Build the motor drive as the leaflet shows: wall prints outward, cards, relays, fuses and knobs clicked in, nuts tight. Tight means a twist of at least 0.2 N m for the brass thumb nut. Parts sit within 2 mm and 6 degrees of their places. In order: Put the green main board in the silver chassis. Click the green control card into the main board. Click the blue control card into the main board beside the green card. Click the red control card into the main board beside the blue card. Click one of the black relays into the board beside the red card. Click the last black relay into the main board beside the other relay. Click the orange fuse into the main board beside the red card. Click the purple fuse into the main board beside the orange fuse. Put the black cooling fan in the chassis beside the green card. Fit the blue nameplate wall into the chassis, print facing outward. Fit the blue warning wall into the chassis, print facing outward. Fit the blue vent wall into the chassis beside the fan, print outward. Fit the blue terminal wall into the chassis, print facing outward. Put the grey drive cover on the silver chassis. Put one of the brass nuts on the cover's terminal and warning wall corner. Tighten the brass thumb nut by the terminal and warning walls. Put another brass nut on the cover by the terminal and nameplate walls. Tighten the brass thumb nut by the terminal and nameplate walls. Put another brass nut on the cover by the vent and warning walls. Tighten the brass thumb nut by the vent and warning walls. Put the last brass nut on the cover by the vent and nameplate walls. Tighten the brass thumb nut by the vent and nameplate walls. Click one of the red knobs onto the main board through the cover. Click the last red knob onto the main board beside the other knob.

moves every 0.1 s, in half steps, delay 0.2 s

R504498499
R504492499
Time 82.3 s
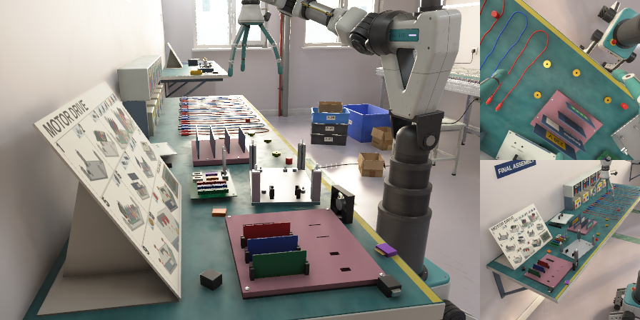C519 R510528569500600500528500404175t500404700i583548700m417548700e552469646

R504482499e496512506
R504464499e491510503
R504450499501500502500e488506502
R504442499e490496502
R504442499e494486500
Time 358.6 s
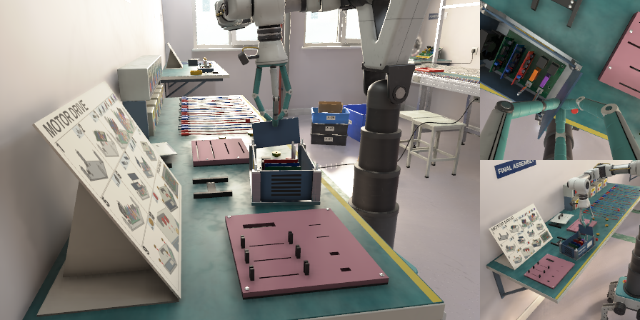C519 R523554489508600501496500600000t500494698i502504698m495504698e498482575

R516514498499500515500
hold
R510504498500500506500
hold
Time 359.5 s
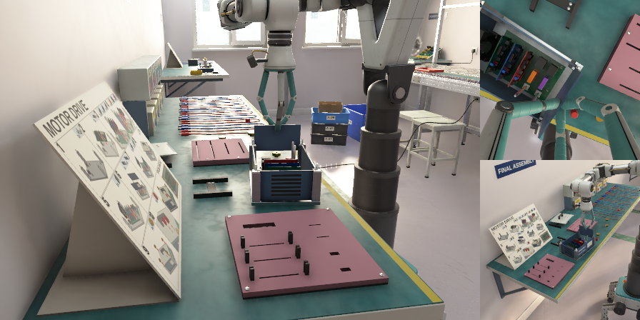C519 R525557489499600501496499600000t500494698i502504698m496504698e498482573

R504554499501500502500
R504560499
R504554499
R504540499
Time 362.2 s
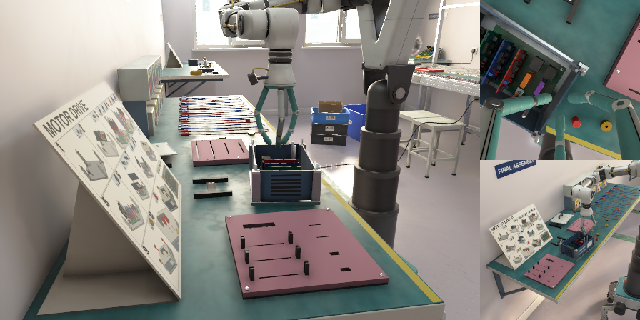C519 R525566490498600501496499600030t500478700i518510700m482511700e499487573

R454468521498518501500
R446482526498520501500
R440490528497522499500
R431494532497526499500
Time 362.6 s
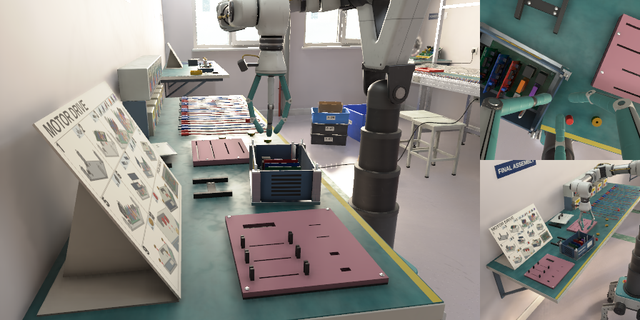C519 R518559492498600500505500600031t500478699i519511700m481511700e498483577

R418496537497532499500
R396496547496540500500
R378496556496546500500e503492571
R363496563495550498500e505492571
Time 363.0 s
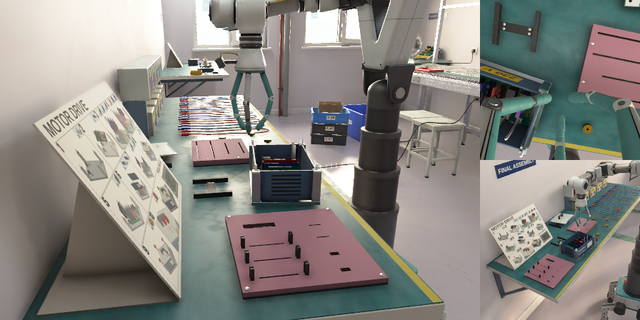C519 R505558498499600499521501598031t500478699i519511700m481511700e497482586

R360496564495552498500e506492564
R358496565495554498500
R358496567495554498500
R357496568495554498500
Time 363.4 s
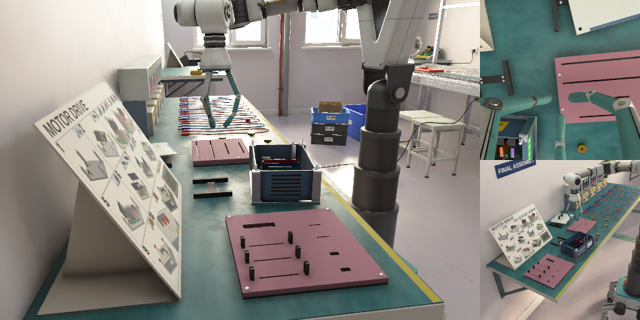C519 R481558509500600496549504587031t500478699i519511700m481511700e498481598

R360496564495552498500
R369496561497550497500
R381496554497546497500
R401496545497538499500
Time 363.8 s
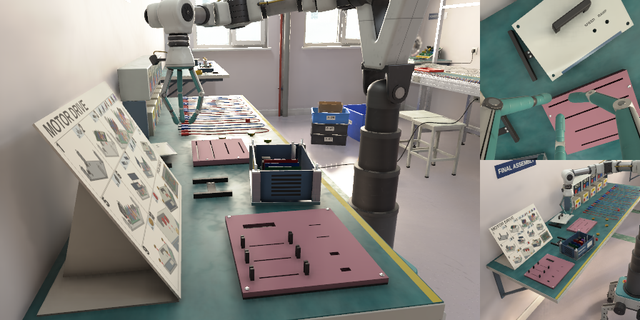C519 R456558520501600492574504567031t500478699i519511700m481511700e499481604

R418498537497532499500
R429500533497528499500
R433506531497526499500
R438518529499524498500
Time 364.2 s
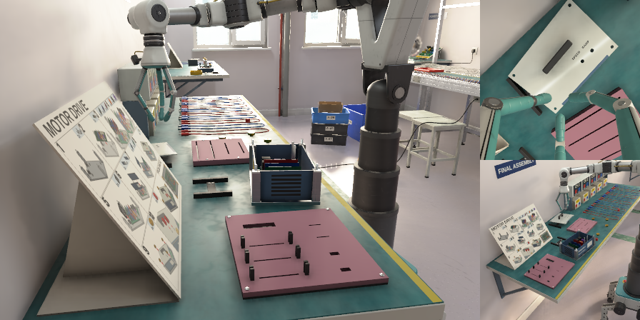C519 R439558528502600490588503548031t500478699i519511700m481511700e498480602

R444530527500522500500
R462538518500514500500
R480538509501508502500
R494526502
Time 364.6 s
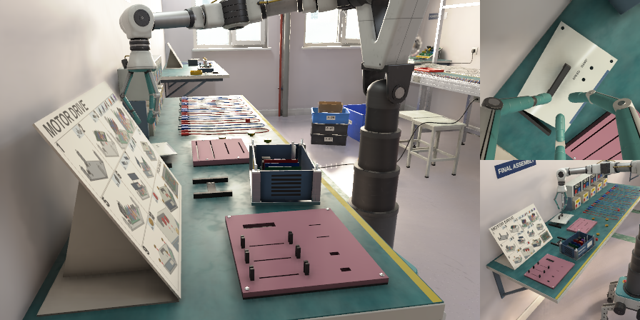C519 R428561533502599489594502535031t500478699i519511700m481511700e498481596

R500510500501502502500
hold
hold
hold
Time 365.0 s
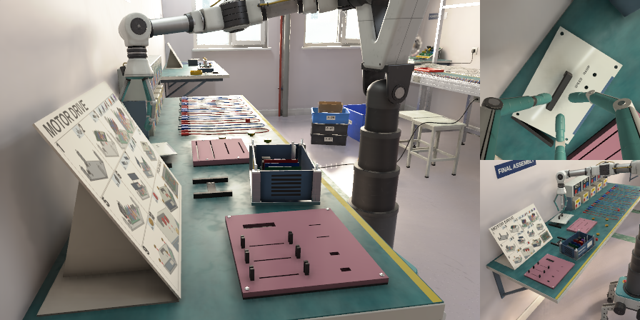C519 R426566534501599489595502533031t500478699i519511700m481511700e498483594

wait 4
R504508499
R504522499
R504540499
R503548497
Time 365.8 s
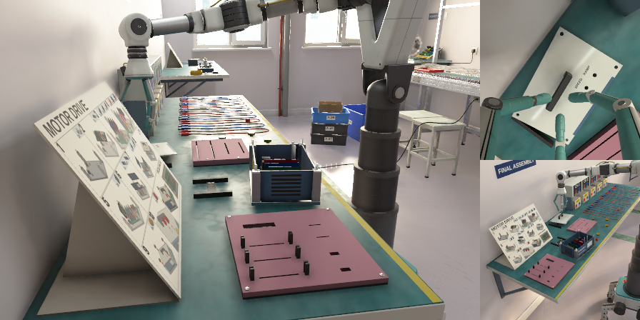C519 R426567534501599489595503532031t500478699i519511700m481511700e498484594

R503546497
R501536497
R504520499
hold
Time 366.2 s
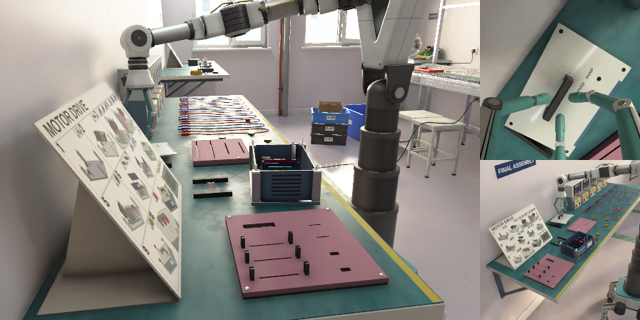C519 R425575534501599489595502532031t500478699i519511700m481511700e498487592

R504500500500500500500
hold
hold
R501496497t500502500i497499500m503498500
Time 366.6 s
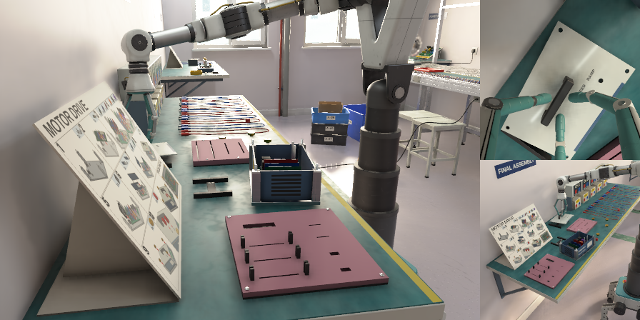C519 R426577534501599489595502533031t500478699i519511700m481511700e499489591

R499496496t500504500i495498500m505497500
Rt500504500
Rt500504500i496497500m505497500
Rt500504500i496497500m505497500
Rt500504501i500499500m505496500
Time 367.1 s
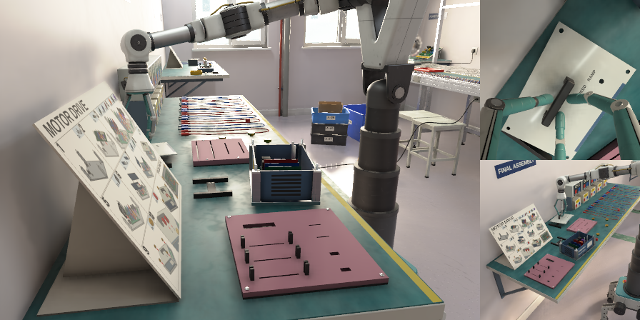C519 R425577534502599489595502532023t500482699i515509700m485509700e498489590

Rt500499500m506496499
Rm506496499
Rt500499499m506495499
Rt500509497i492495497m508494496
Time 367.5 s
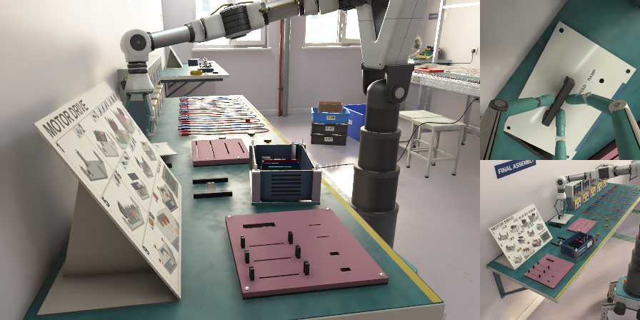C519 R425577534501599489595502532019t500483700i514508700m489507701e498489590

Rt500523492i476486489m521486489
R502494499t500534486i463479480m534478479
R504478499t500536484i467478481m534475478
R504460499i471477482m532474478
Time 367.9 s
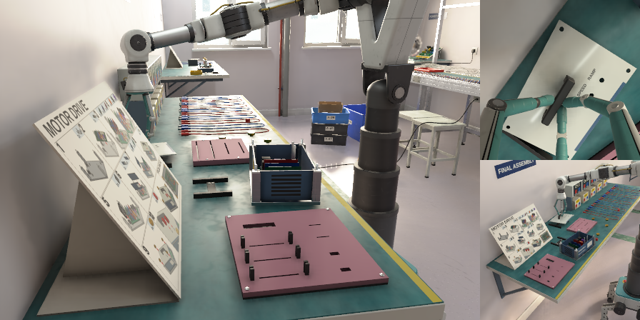C519 R425577534501599489595502532008t500485699i506506697m496506698e498489589

R509438497i472476483m531473479
R514426493502502499500t500533486m530472479
R527422486502506499500i472476482
R536428476504508499500i472475482m529471479
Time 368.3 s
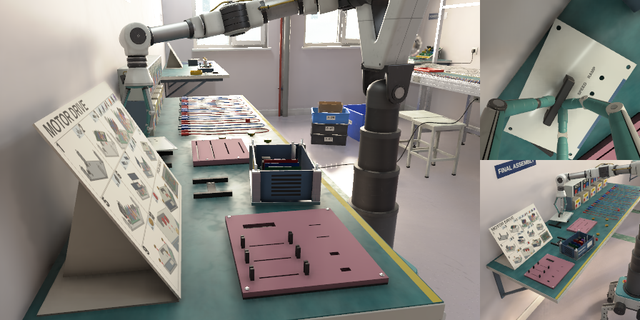C519 R425571534501599489595502532007t500486698i505506697m498506698e498486591

R547436470504510499500
R550442467504512499500
R547452470504510499500i473475482m527471479
R538462475502508499500
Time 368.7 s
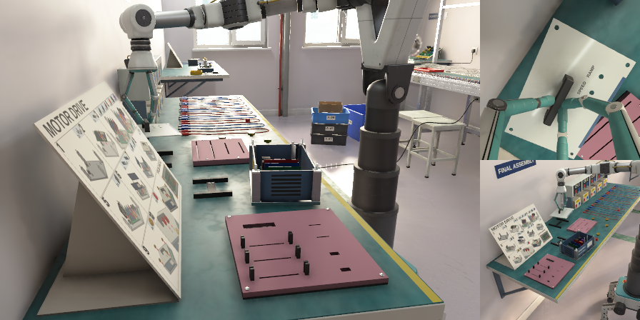C519 R431560530501600491596501528006t500485698i506505697m498506698e497481595

R524476485t500534485i474475483m526470480
hold
R506494498
hold
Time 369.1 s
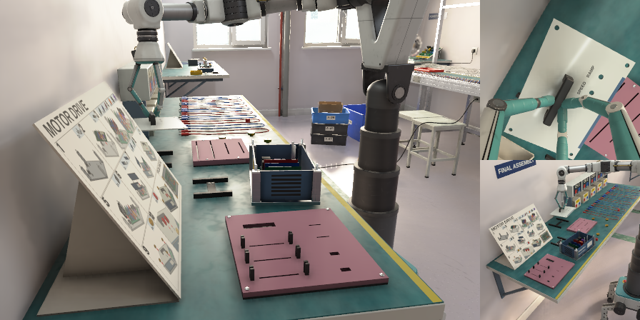C519 R436554526501600492597501523006t500485698i506505697m498506698e497478597

Ri475475484m525470480
hold
Ri476475484m524469481 B497505500
B491516500
Ri477475485m523469481 B485529500
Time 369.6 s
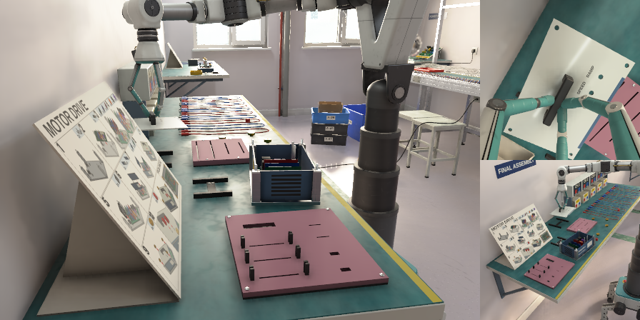C519 R437554526501600492597501523006t500485698i506505697m498505698e497478597

R510490488503500501500 B480539500
B476548500
Ri478475485m522469482 B472553500
B470555499
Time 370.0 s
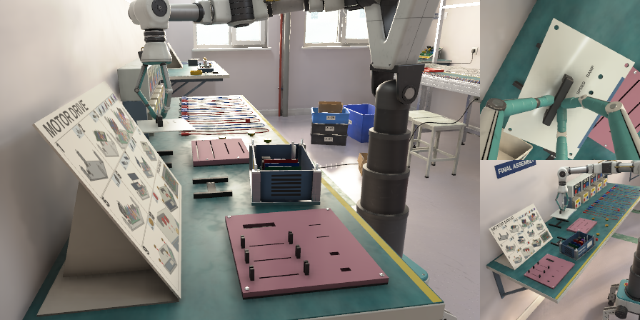C519 R445554519501600492597501523006t500484698i506504697m498505698e506478588

Ri479475486m521468482 B470554499
B472552500
B475547500
Rt500536484i481475486m520468482 B479540500
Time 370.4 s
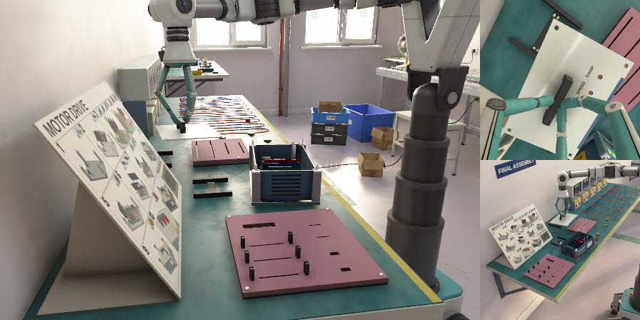C519 R464554498501600493597501523006t500484698i506504697m498504698e524478569

B483531500
B489520500
Ri482475486m519468482 B495509500
hold
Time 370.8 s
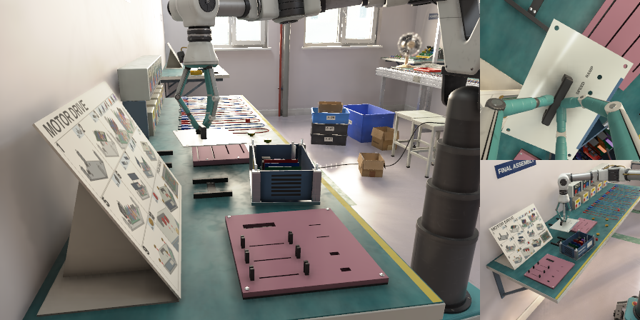C519 R478554484501600493597501523006t500483698i506504697m497504698e539478555

hold
Ri483474486m518469483
hold
hold
